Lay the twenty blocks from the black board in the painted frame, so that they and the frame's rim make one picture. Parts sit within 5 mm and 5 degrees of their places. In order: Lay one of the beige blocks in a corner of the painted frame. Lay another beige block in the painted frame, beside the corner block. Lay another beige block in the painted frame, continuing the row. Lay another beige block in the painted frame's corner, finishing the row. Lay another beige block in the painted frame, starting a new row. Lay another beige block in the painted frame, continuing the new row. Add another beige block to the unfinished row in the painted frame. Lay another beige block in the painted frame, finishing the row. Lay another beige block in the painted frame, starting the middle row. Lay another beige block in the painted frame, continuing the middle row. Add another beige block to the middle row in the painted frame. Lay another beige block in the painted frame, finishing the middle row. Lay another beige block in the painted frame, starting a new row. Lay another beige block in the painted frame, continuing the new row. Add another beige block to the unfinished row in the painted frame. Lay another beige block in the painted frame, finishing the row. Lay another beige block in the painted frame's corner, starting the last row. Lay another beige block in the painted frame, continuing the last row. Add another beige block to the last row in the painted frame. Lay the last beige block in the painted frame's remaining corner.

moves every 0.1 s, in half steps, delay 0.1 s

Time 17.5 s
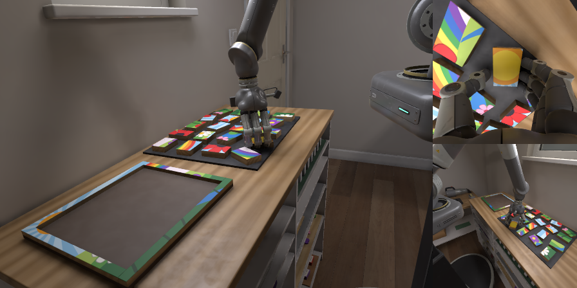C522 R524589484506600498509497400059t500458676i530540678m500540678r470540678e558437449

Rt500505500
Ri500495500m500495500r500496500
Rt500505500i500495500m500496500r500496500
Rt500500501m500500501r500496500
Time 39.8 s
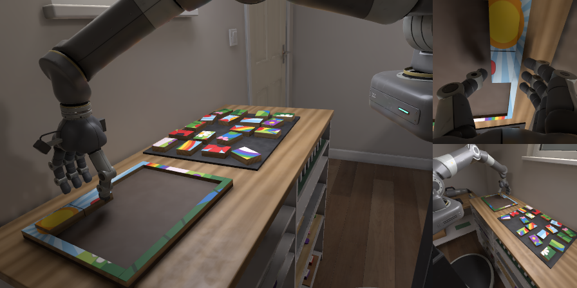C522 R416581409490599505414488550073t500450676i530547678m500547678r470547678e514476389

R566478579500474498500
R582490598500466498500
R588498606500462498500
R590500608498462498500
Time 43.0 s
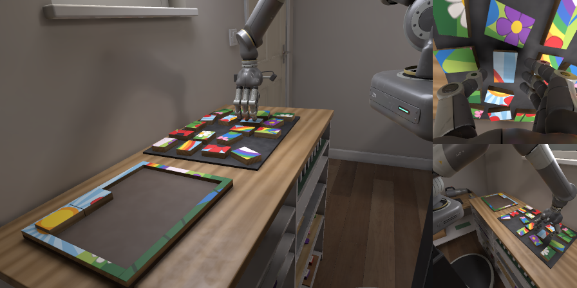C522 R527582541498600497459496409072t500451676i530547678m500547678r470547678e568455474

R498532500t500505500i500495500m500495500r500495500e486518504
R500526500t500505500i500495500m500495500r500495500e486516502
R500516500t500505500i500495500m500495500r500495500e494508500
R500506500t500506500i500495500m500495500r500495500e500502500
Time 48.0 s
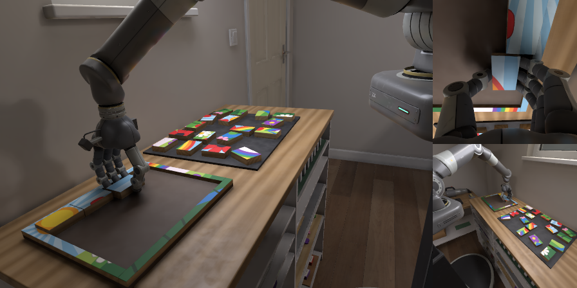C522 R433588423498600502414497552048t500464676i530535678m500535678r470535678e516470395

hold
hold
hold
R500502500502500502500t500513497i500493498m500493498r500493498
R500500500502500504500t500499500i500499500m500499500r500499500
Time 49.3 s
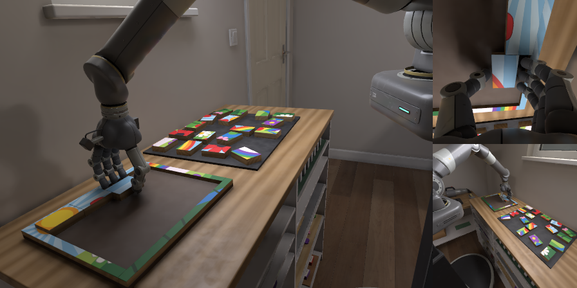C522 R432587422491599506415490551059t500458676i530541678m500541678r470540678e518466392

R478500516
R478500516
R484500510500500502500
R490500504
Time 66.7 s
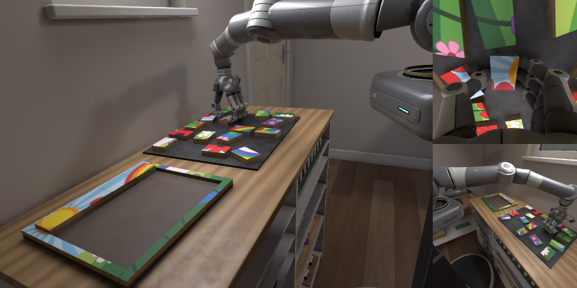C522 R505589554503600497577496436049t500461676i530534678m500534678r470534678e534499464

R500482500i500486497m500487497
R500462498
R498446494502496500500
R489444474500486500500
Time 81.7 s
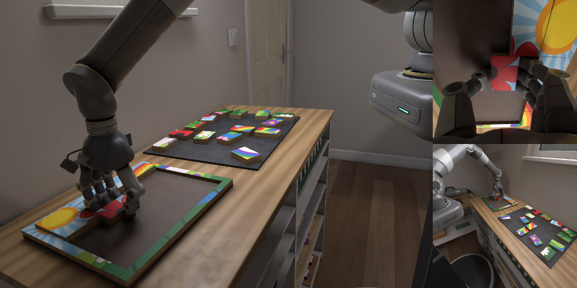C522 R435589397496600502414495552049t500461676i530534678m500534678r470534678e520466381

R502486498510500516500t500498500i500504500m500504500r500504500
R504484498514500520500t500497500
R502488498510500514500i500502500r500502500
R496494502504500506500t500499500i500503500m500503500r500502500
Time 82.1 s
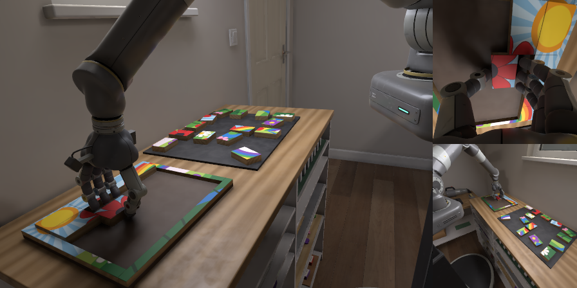C522 R435586396484598509416482551056t500458676i530537678m500538678r470538678e524459375

R484500512r500502500
R474500517
R472500517
R472500517
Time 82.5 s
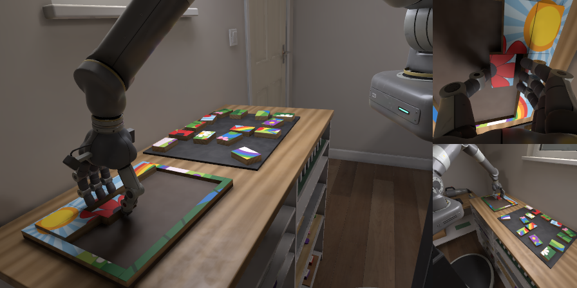C522 R432586398482598511416479550059t500457676i530540678m500540678r470540678e524460376

R480500514
R490500508
R496498502
hold
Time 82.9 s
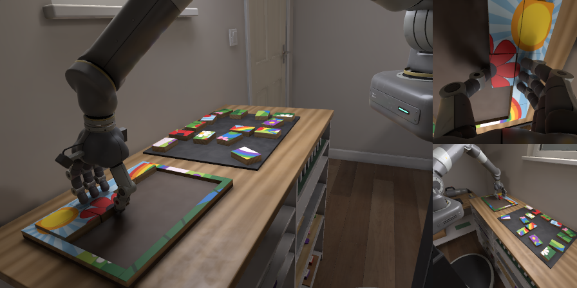C522 R428586401482598511416479550059t500457676i530540678m500540678r470540678e521464378

R500500500
hold
hold
R500494500
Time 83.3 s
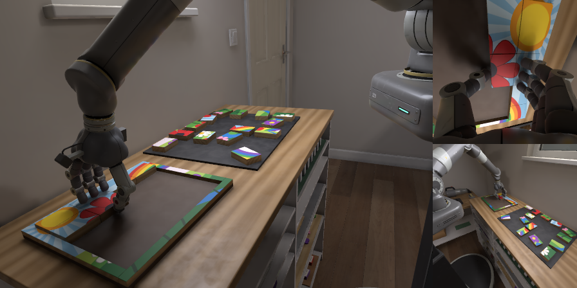C522 R428586401482598511416479550059t500457676i530540678m500540678r470540678e521464378

R500488500
R502472504500502500500
R508460510500504500500
R525460532500512500500
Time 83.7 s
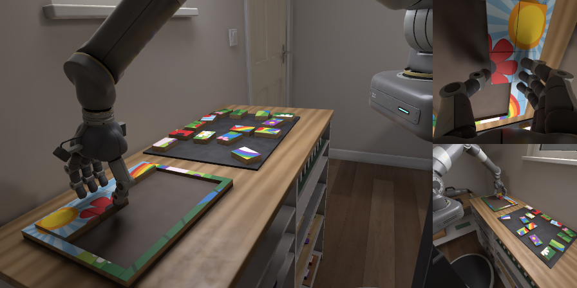C522 R428581402482598511417479551059t500457676i530540678m500540678r470540678e522462378

R545468559498522498500
R564482585498532496500
R578494604498540494500e516470520
R584500610496544496500e512474524
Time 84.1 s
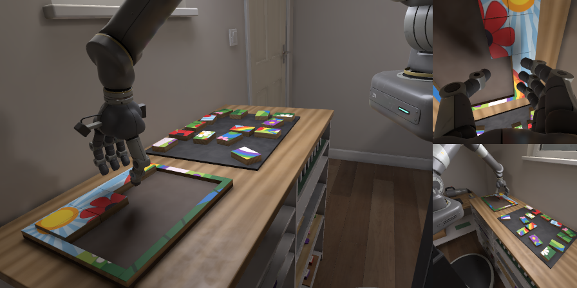C522 R439576417486598513428481567059t500457676i530540678m500540678r470540678e527453381

R586498612496544496500
R588500614496544496500
R586500614496544496500
R586500612496544496500
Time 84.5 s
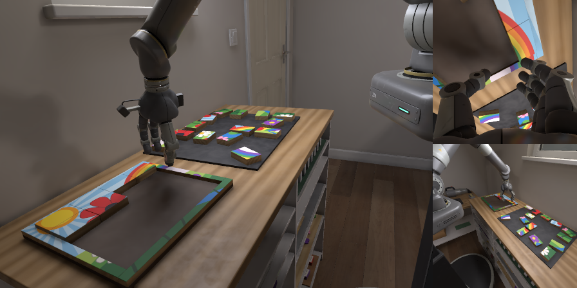C522 R459576442492599513455485588059t500457676i530540678m500540678r470540678e529447388

R586500612496544496500
R588500614494544498500
R588500614494544498500
R588500614496544498500
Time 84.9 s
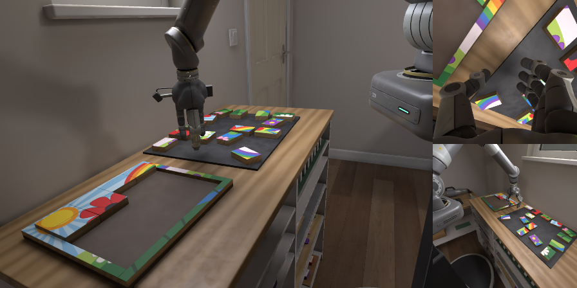C522 R478576467498599511487489599059t500457676i530540678m500540678r470540678e530445400

R586500614496544500500
R586500612496544500500
R588502614496544500500
R586508612496542500500
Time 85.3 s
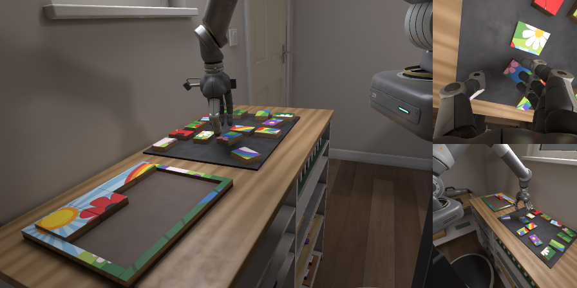C522 R498576492502600507521493597059t500457676i530540678m500540678r470540678e531446415

R582512608496540502500e503530576
R570516591496536502500
R553518569498528502500
R529516539500516500500
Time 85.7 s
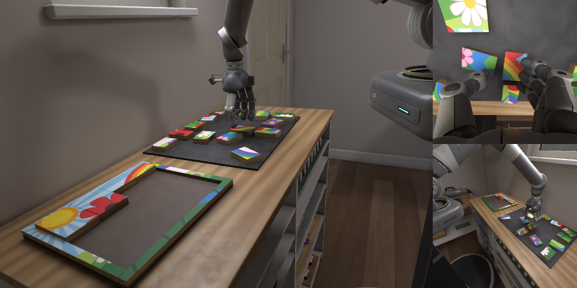C522 R515579514502600502549497587059t500457676i530540678m500540678r470540678e532452432

R514512514
R502506502
R500504500
hold
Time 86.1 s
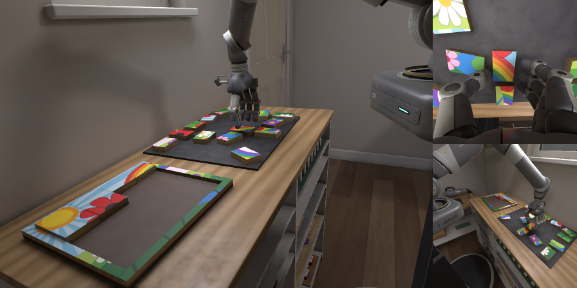C522 R517581517502600502552497585059t500457676i530540678m500540678r470540678e532455437

hold
hold
R500504500
R500508502
R502516504500500502500
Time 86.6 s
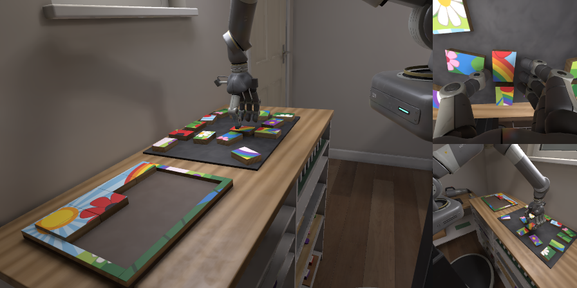C522 R517582518502600503552496585059t500457676i530540678m500540678r470540678e532455437

R502522502
R502518502
R498510500
R500504500
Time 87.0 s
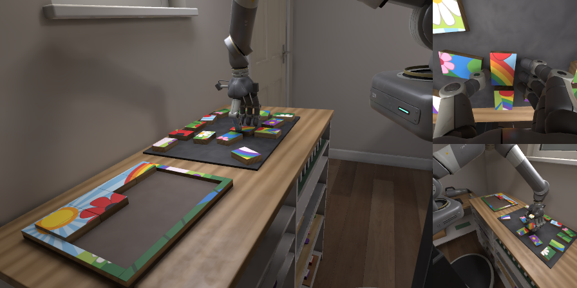C522 R518586518502600502552497585059t500457676i530540678m500540678r470540678e531457439

R502504502
R504510504
R504516506
R502514504
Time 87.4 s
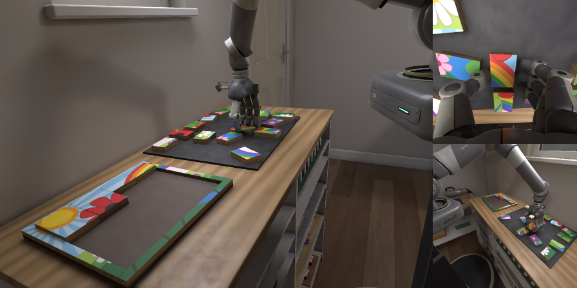C522 R518587519501600503552497585059t500457676i530540678m500540678r470540678e531458440

R500508502
hold
R500500500
hold
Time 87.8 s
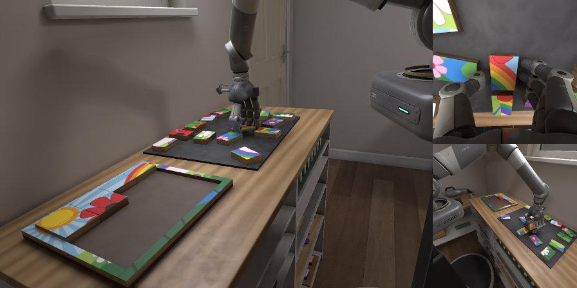C522 R518589519502600503552497585059t500457676i530540678m500540678r470540678e531459441

hold
Rt500505500i500495500m500494500r500495500
hold
Ri500495500m500494500r500495500
Rt500501500i500495500m500494500r500495500
Rt500499500i500495500m500499500r500500499
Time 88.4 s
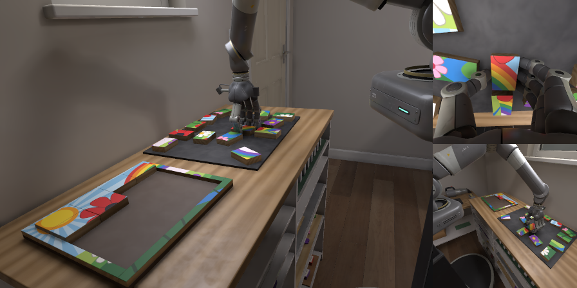C522 R518589519502600503552497585051t500461676i530536678m500536678r470536678e531459441

Rt500501500i500499500m500499499r500499500
Rt500511498i500497499m500495498r500496499
Rt500521495i500493498m500490498r500490498
Rt500526493i500488497m500487497r500487497
hold
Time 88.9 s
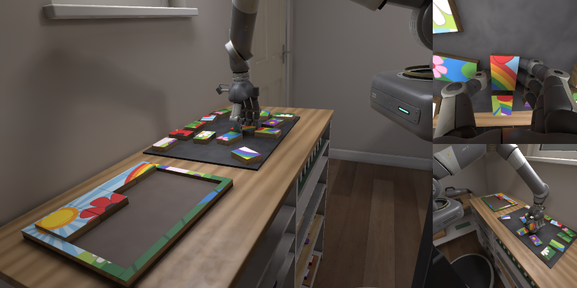C522 R518589519501600503552497585049t500462676i530534678m500534678r470534678e531459441

Ri500487497m500485497r500486497
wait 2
R500494500
R500482500
R500462498
R498446494500498500500
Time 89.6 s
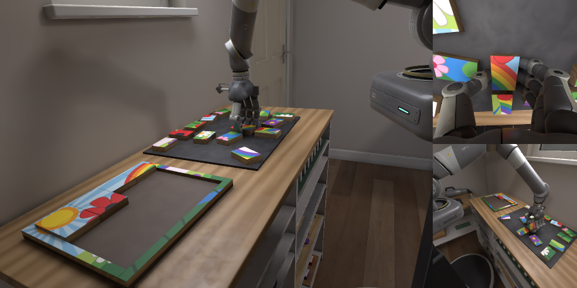C522 R518588519501600503552497585048t500462676i530534678m500534678r470534678e531458440

R486446478500490500500
R471456455500480500500
R447474427500468498500
R430490401500458498500
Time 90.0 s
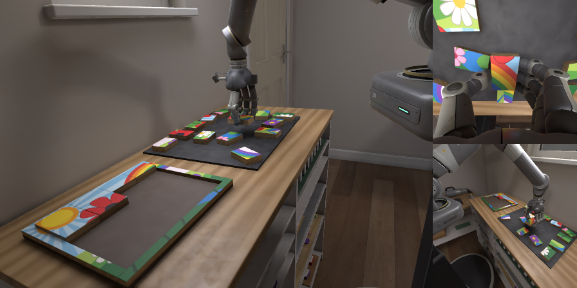C522 R515577514501600503546497589048t500462676i530534678m500534678r470534678e534450434

R420498388500452500500
R420500384500450500500
R420500382498450500500
R418500382498450500500
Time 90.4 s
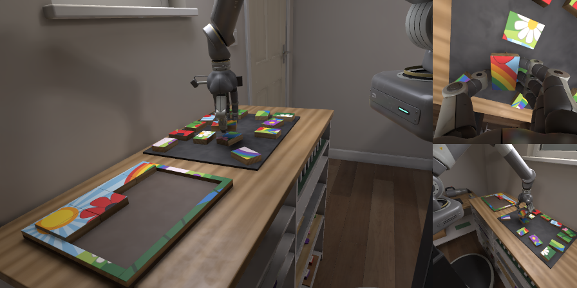C522 R498575491500600504512496599048t500462676i530534678m500534678r470534678e533444419

R420500384500450500500
R420500384500450500500e493500444
R418498384498448500500e491504446
R418500382498448500500e491508454
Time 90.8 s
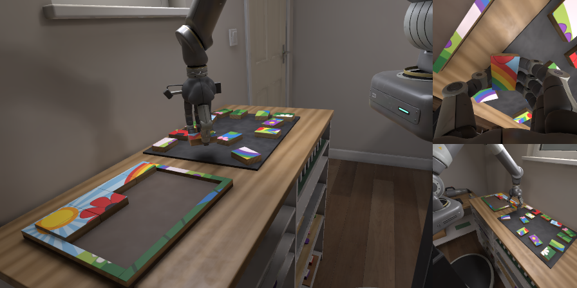C522 R480575465499600504473496596048t500462676i530533678m500534678r470534678e532443407

R420502384500450500500
R420504384500450500500
R420506384498450500500
R422510390498452502500
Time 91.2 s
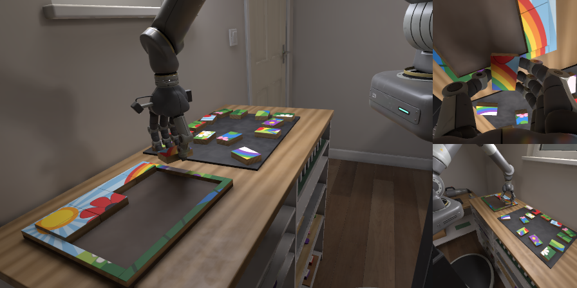C522 R462576438498600503437497578048t500462676i530533678m500534678r470534678e530445397

R436516409500460502500
R451516429500470502500
R471514459498482502500
R488512486
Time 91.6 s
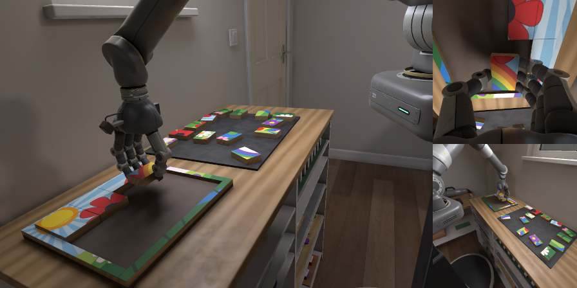C522 R448579418497600502416497555048t500462676i530533678m500534678r470534678e526452390

R498508498
R500504500500500500500
hold
hold
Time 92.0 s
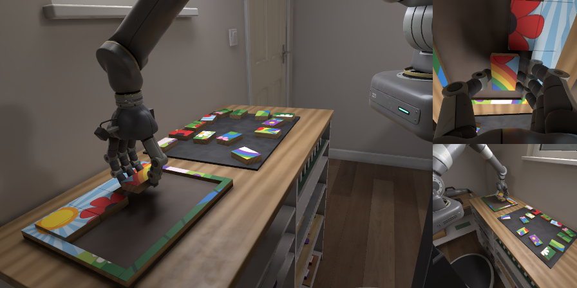C522 R446581415497600501415497552048t500462676i530533678m500534678r470534678e524454390

hold
hold
R502506500
R504514502
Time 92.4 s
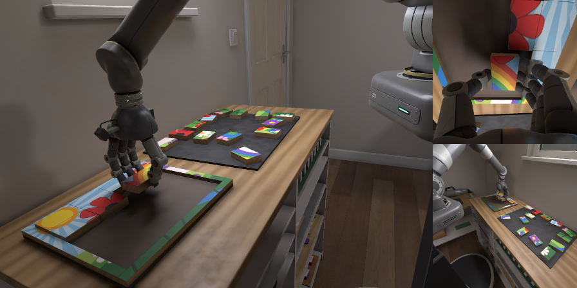C522 R446581415497600501415497552048t500462676i530533678m500534678r470534678e524454390

R504528502
R502536500
R498530494
R494518492
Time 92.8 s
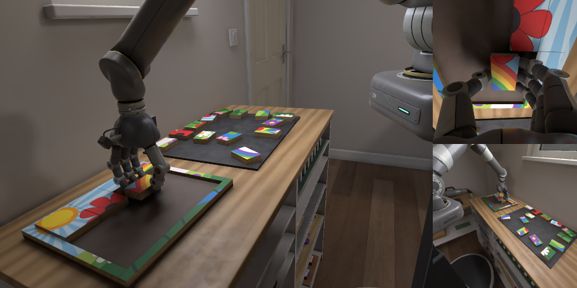C522 R447587416497600501415497552048t500462676i530533678m500534678r470534678e523457391

R496508494
hold
hold
hold
R500500498502500502500t500512498i500493499m500493499r500493499
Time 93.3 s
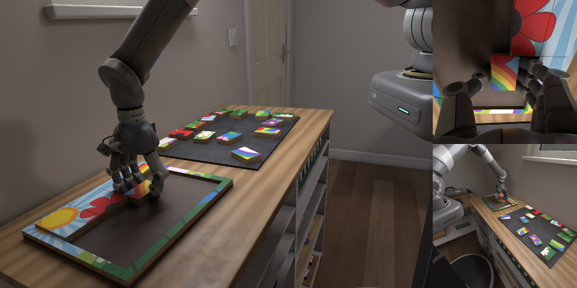C522 R446589415497600501415497552048t500462676i530533678m500534678r470534678e522459390

R500498498502500504500t500499500i500499500m500499500r500499500
R502494498504500506500t500498500i500501500m500501500r500501500
R502492500506500510500t500498500i500503500m500503500r500503500
R504488498510500516500t500498500i500504500m500504500r500504500
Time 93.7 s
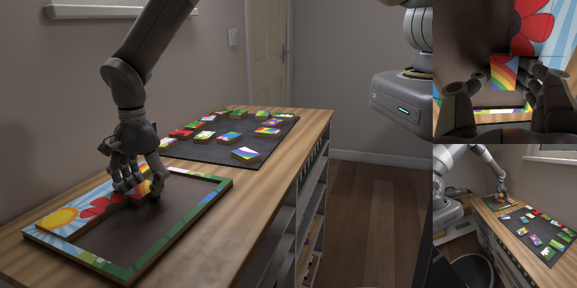C522 R446589414494600503415494552051t500460676i530534678m500534679r470535678e523457389

R506484498514500520500t500497500i500504500m500504500r500504500
R502486500510500516500t500498500i500504500m500504500
R494494502t500499500r500502500
R484500512502500502500
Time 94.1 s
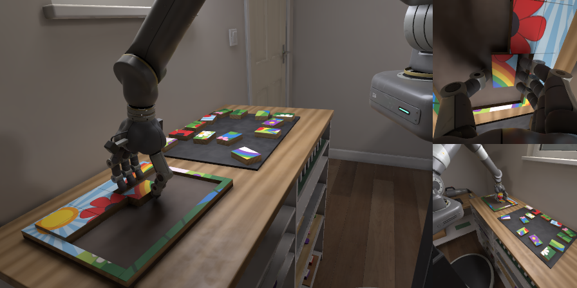C522 R446586414482598511417479551058t500458676i530539678m500539679r470539678e527451384

R474500517
R472500517
R472500517
R478500514
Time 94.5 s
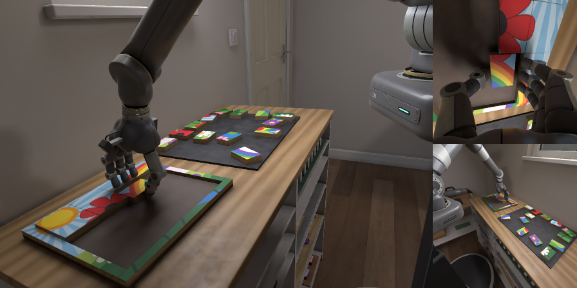C522 R441586417481598511417478551059t500457676i530540678m500540678r470540678e525454385

R490500508
hold
hold
hold
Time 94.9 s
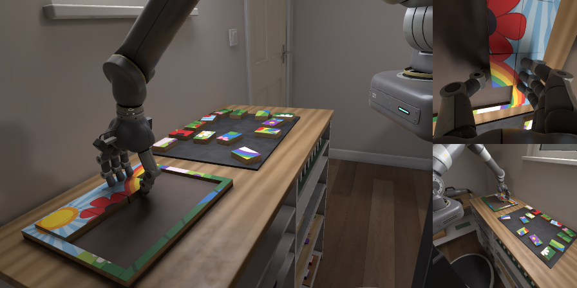C522 R438586419481598511417478551059t500457676i530540678m500540678r470540678e524456387

R498496500t500493500i500508500m500507500r500508500
R500490500
R502476500i500506500
R508464504500496500500
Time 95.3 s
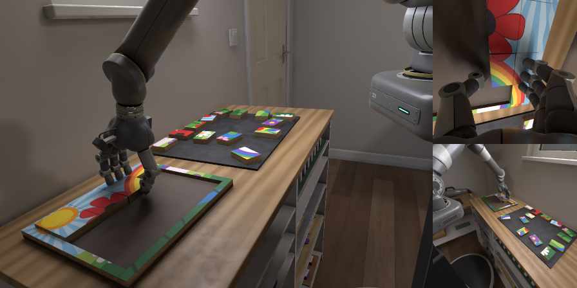C522 R438585419481598511417478551068t500453676i530545678m500545679r470545678e524455387

R526462515498488498500
R547466527498480496500
R575478541498470494500
R599488554498460492500
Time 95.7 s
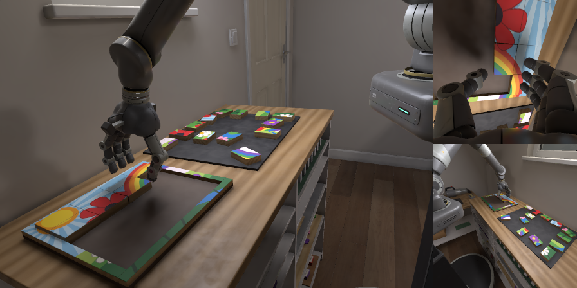C522 R444577422481598509412479543072t500451676i530547678m500547678r470547678e529447391

R611496560496454492500
R615498564496452490500
R617500564498452490500
R615502562500452490500
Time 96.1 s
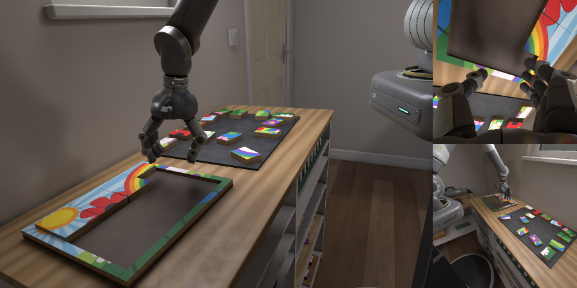C522 R468575435485599502402484512072t500451676i530547678m500547678r470547678e540434408

R615504562500452490500e547474555
R615506562500452490500
R613510560502454490500
R605514556502456490500
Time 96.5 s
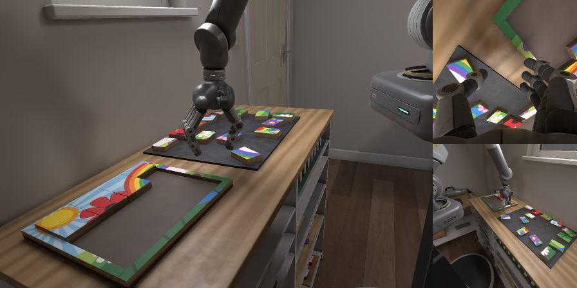C522 R493576448491600498404490474072t500451676i530547678m500547678r470547678e552428422

R583516544502466492500
R557516531502476494500
R532516517502486496500
R512512506
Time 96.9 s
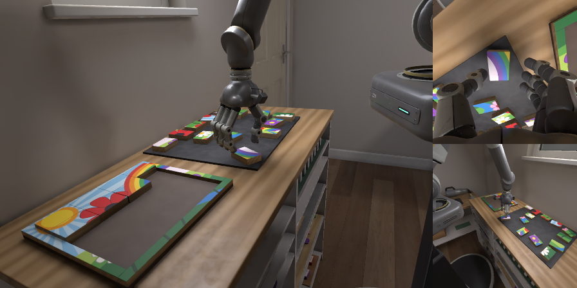C522 R512579458496600498414496449072t500451676i530547678m500547678r470547678e558426430

R502508502
hold
hold
hold
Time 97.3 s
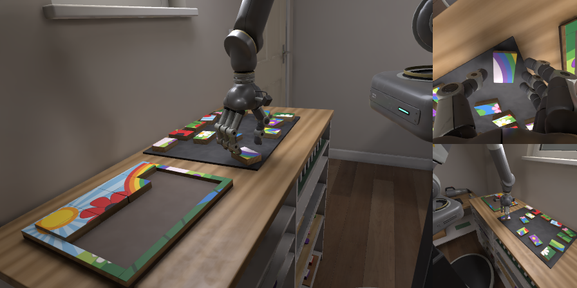C522 R514581459497600498415496447072t500451676i530547678m500547678r470547678e557427431

R500506500t500505500i500495500m500495500r500495500
R500514500
R500528502t500505500i500495500m500495500r500495500
R500536502t500505500i500495500m500495500r500495500
R498530500t500505500i500495500m500494500r500495500
